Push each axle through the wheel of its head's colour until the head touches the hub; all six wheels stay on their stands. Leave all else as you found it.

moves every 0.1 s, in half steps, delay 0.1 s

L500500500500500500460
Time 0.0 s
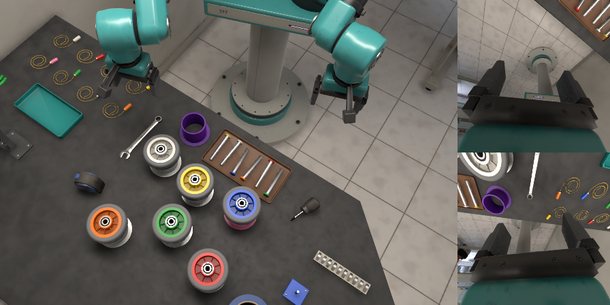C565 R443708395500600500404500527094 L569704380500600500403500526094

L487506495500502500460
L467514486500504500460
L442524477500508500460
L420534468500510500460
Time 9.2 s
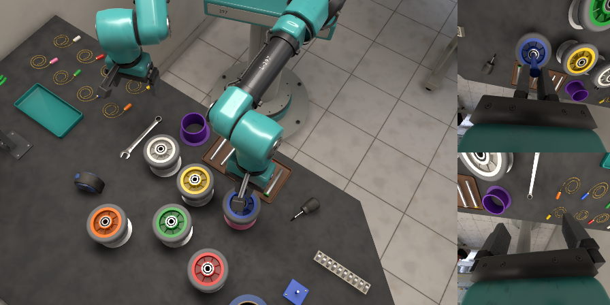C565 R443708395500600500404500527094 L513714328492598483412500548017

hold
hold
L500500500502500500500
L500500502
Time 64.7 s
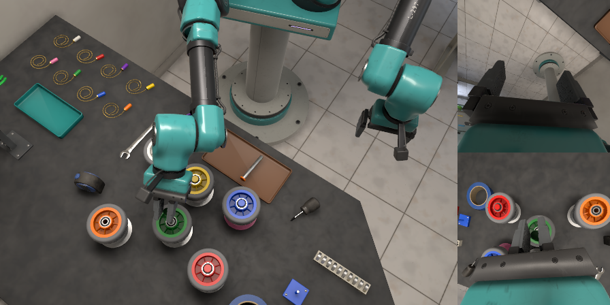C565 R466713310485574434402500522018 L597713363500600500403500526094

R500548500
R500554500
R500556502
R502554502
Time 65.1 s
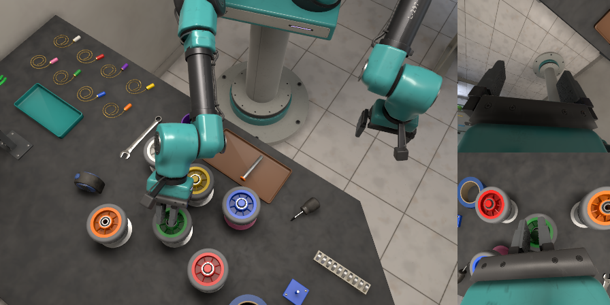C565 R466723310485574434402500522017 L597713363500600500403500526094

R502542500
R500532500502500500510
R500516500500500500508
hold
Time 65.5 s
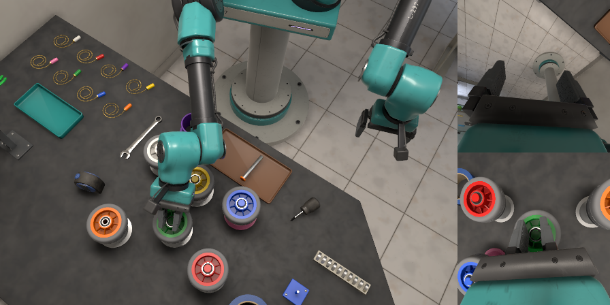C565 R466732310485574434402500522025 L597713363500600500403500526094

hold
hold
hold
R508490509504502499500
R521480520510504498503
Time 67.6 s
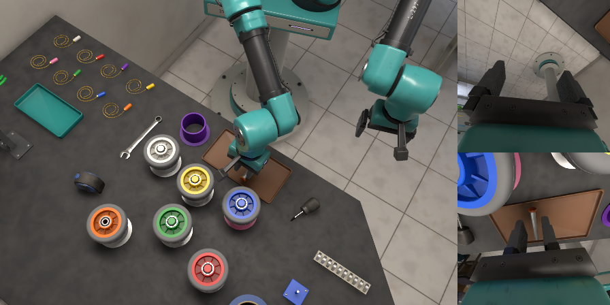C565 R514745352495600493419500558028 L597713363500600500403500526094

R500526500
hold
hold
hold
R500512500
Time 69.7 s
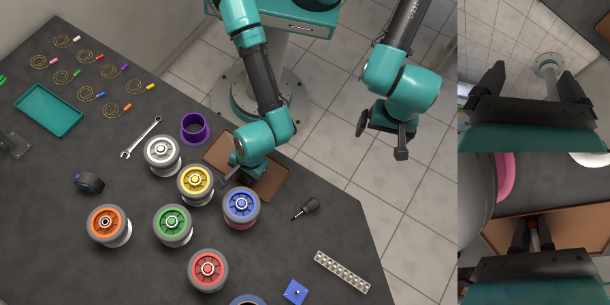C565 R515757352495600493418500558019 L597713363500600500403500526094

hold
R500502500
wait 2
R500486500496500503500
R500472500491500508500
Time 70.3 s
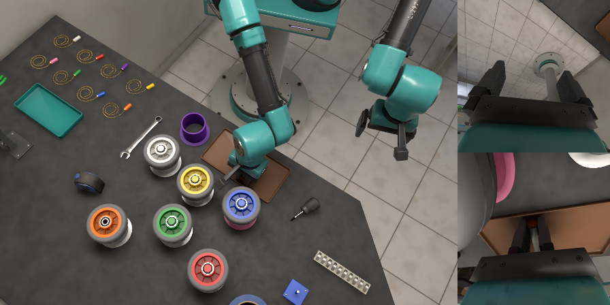C565 R514757352495600493418500558018 L597713363500600500403500526094

R500466500484500511500
R500472502479500515500
R500472502475500517500
R502474502475500517500
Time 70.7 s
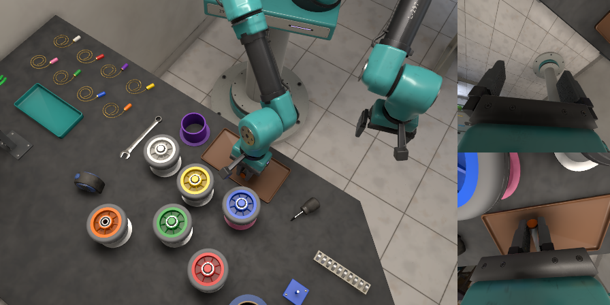C565 R514750352485597480419500558018 L597713363500600500403500526094

R502474502475500515500
R502472502475500515500
R502474502475498517500
R502474502475498517500
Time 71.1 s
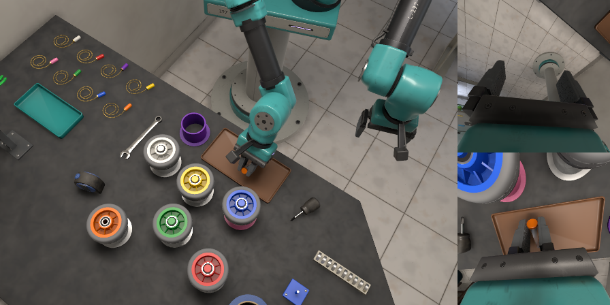C565 R515745352473589462419500558018 L597713363500600500403500526094

R500472502475500517500
R500472500475500515500
R496464499475498515500
R487454495475496515500
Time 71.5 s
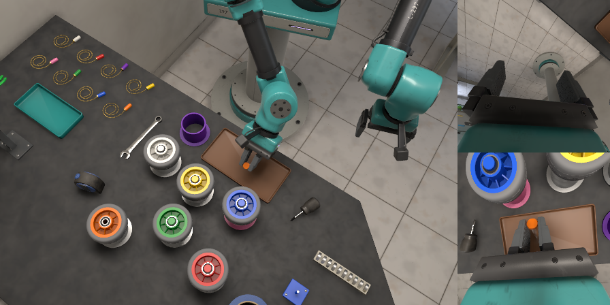C565 R515737352461574445418500558018 L597713363500600500403500526094

R469438486482490512500
R450424478491486506500
R439416474496484503500
R441420473498484500500
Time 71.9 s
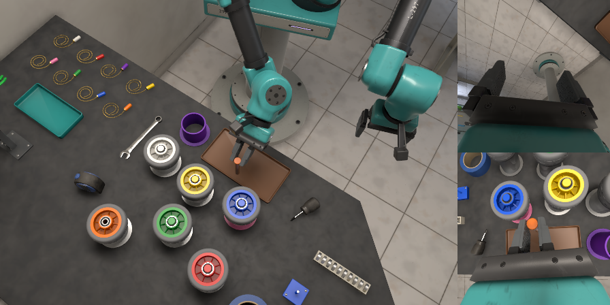C565 R505722348462566435413500550018 L597713363500600500403500526094

R450434478498488500500
R468454484500492500500
R484478493
R493490497500498500500
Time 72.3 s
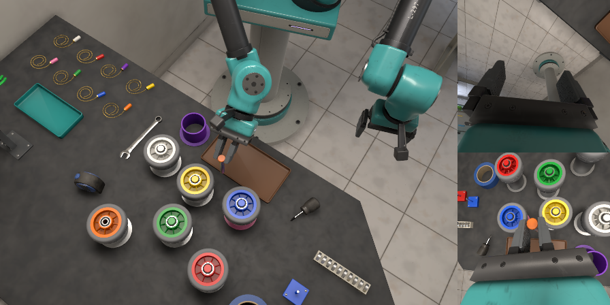C565 R498711345467566432410500544018 L597713363500600500403500526094

hold
R500500500
R498500498498500500493
R482500491
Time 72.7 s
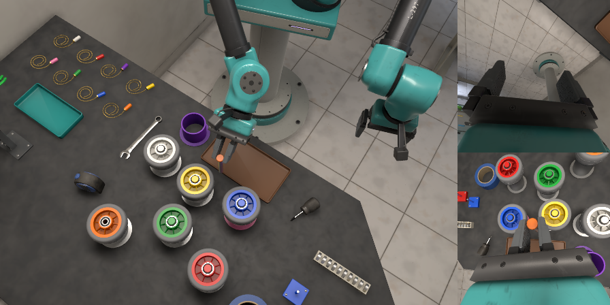C565 R497711345467565432410500544018 L597713363500600500403500526094

R459500482500500500493
R435500471
R417498464498500500500
R410496459
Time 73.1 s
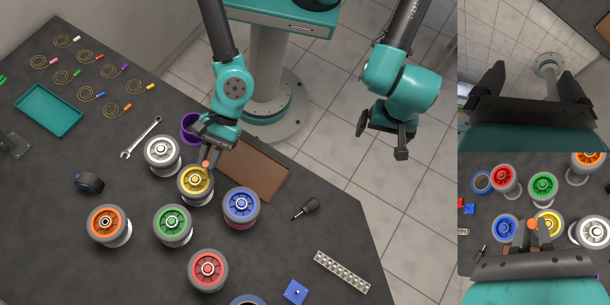C565 R486711340467565432410500544017 L597713363500600500403500526094

R406496458498500500500
R404498459
R406498458498500500500
R405498456496500501500
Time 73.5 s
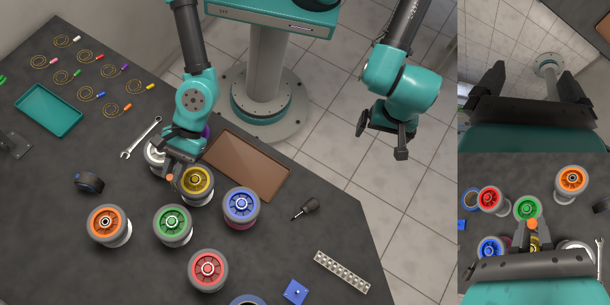C565 R466711331467565431410500543017 L597713363500600500403500526094

R405498456
R406498458498500502500
R408496458496500503500
R408496458
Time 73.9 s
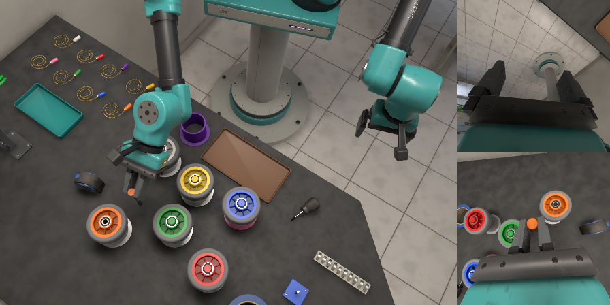C565 R445710323467563430410500543017 L597713363500600500403500526094

R412498459
R436508468
R461520481498502502500
R482514491
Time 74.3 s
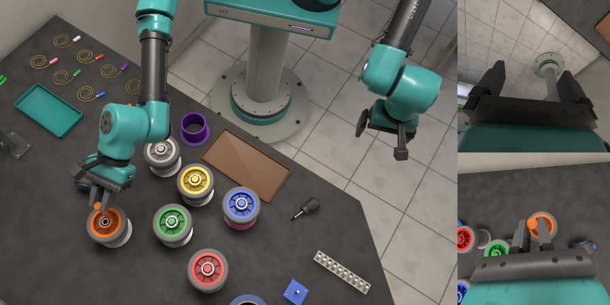C565 R428712315466562430410500544017 L597713363500600500403500526094

hold
hold
hold
R500504502
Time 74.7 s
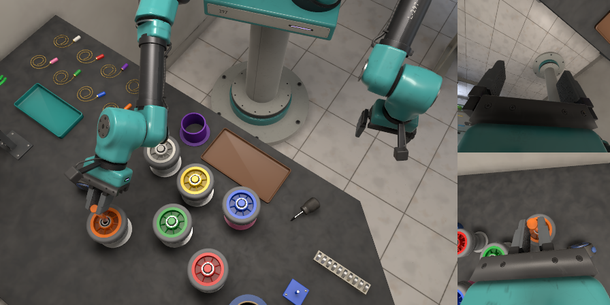C565 R427713315465562429410500544017 L597713363500600500403500526094

R500506502
R498506500500500498500
R498506498
R497506496
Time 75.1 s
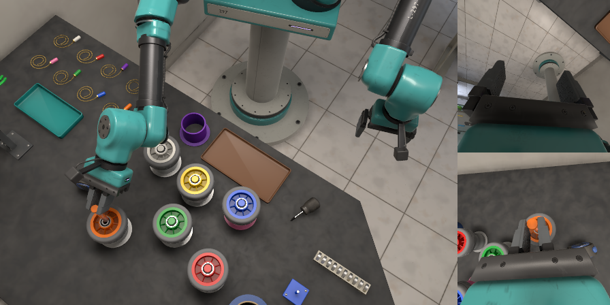C565 R427714315466562429410501544017 L597713363500600500403500526094

R497504496
R497504496
R497506496
R500508498
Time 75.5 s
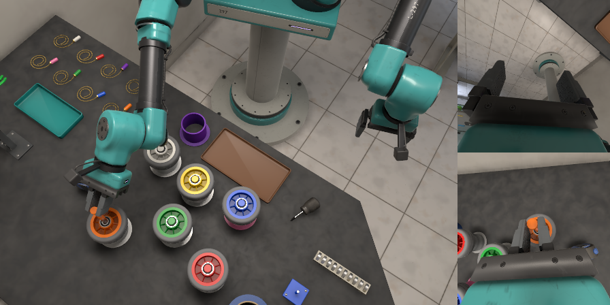C565 R426715314466562429410501544017 L597713363500600500403500526094

R500510502
hold
hold
R500504502
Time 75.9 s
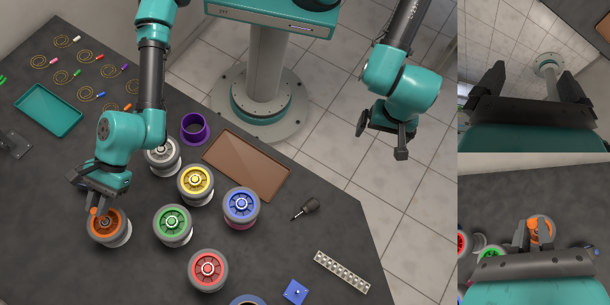C565 R426715314466561429410501544017 L597713363500600500403500526094

R500498502
R500496500
R498494500
hold
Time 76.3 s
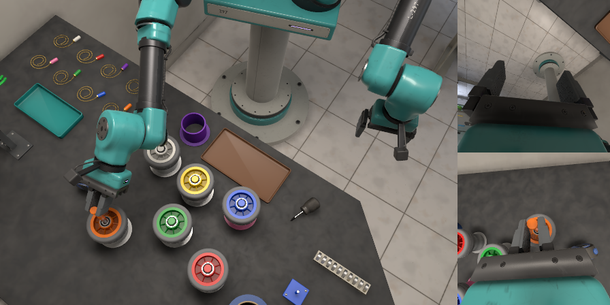C565 R426715314466562429410501544017 L597713363500600500403500526094

hold
hold
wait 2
R502500498
R502502498
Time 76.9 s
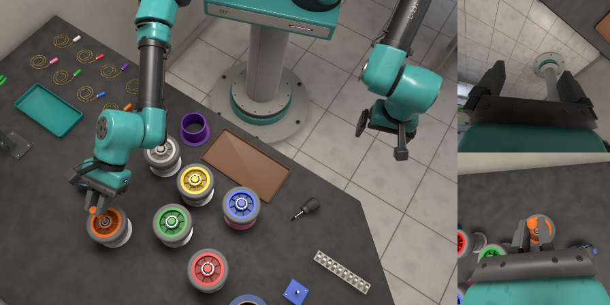C565 R426714315466562429410501544017 L597713363500600500403500526094

R500504500
R498504500
R500504500
R500506500
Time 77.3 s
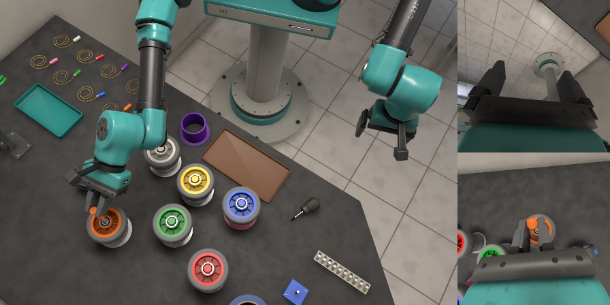C565 R426715314466562429410501544017 L597713363500600500403500526094

R500506500
hold
hold
R500508500
R500518500
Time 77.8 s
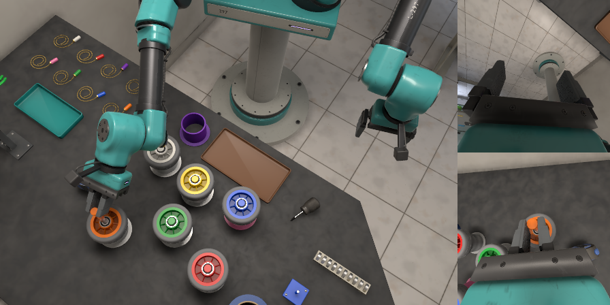C565 R426716314466562429410500544017 L597713363500600500403500526094

R500532500
R500542500
R500550502
R502550502
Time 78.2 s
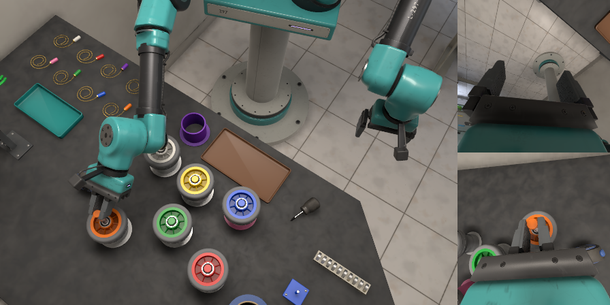C565 R426723314466562429410500544017 L597713363500600500403500526094

R502544500
R500530500502500500510
R500514502502500500508
R500504502
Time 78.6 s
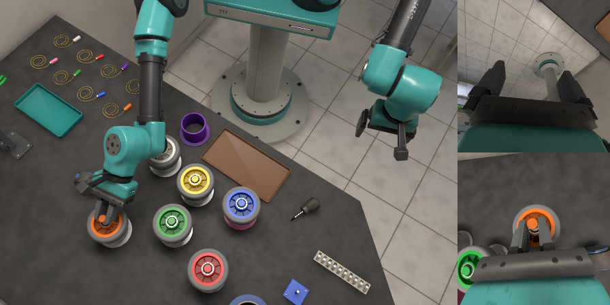C565 R426732314466562430410500544023 L597713363500600500403500526094

hold
hold
hold
hold
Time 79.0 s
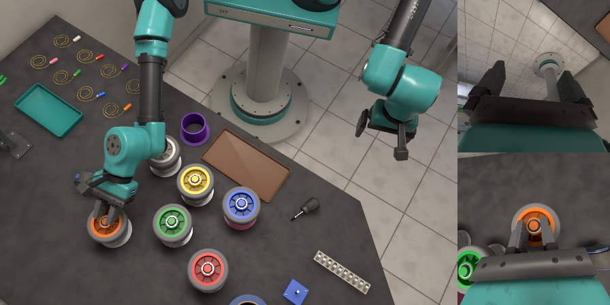C565 R426732315466563430410500544025 L597713363500600500403500526094

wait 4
R500480500
R499460504500500500540
R500448531507498496540
R502450561517498492540
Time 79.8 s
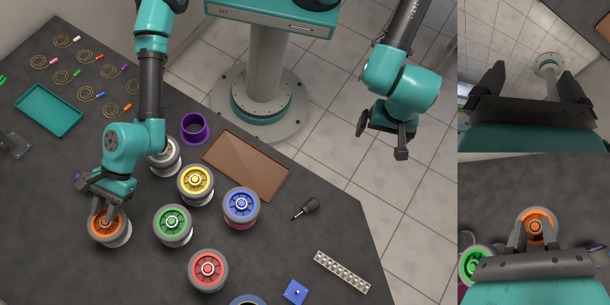C565 R426725317467565431410500543038 L597713362500600500403500526094

R506462587522496489540
R506482601528496488540
R504488607530496488539
R506488609530496488500
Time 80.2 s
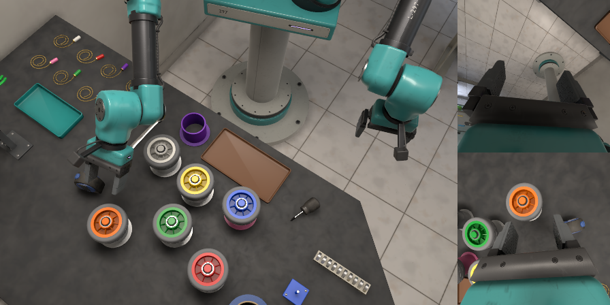C565 R427720334474577441409500541069 L597713362500600500403500526094

R505486611530496488500
R506488609532496487500
R506488607532496489500
R506486609532496489500
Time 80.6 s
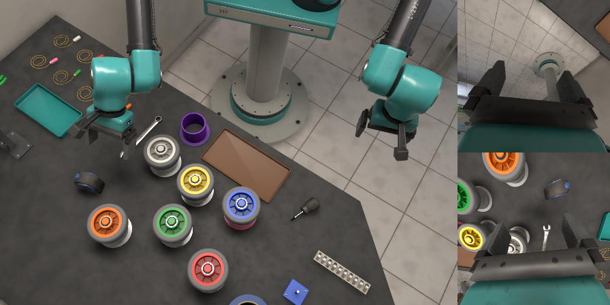C565 R429717358483590459408500538094 L597713362500600500403500526094

R503486605531496490500
R503486604529498490500
R503490585525498491500
R504494558519498492500
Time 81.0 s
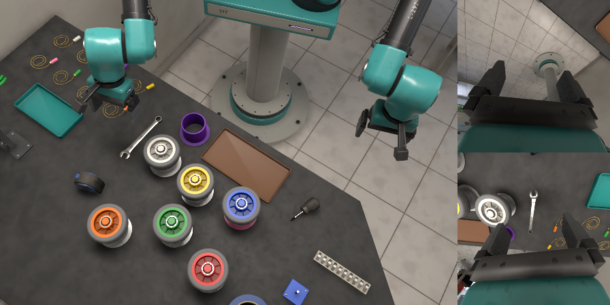C565 R430713380491597477407500536094 L597713363500600500403500526094

R502498530
R500500508504500499500
R498500502
hold
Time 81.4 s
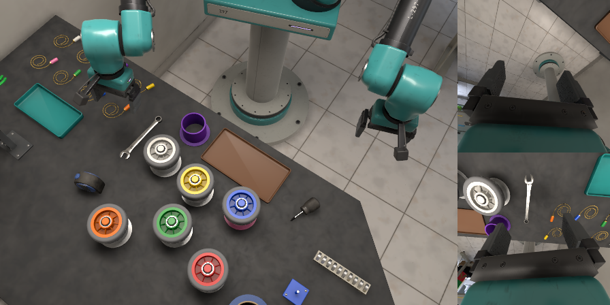C565 R431713386494598483406500535094 L597713363500600500403500526094

R500500500
hold
hold
hold
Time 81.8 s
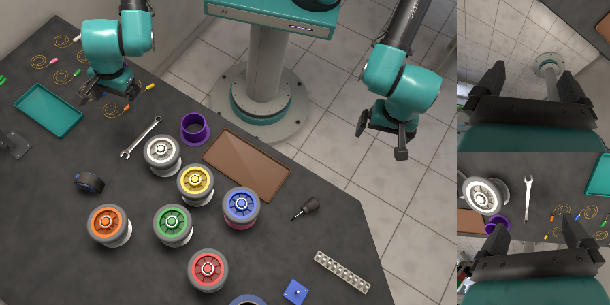C565 R430713386494598484406500535094 L597713363500600500403500526094

hold
hold
hold
hold
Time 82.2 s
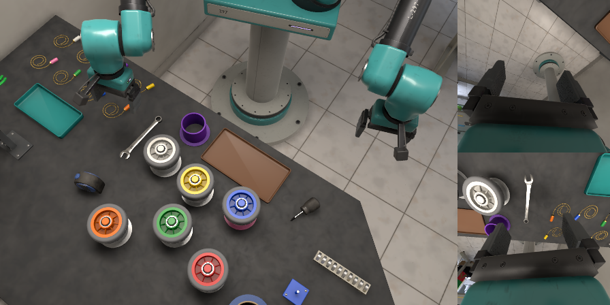C565 R430713386494598484406500535094 L597713363500600500403500526094

done
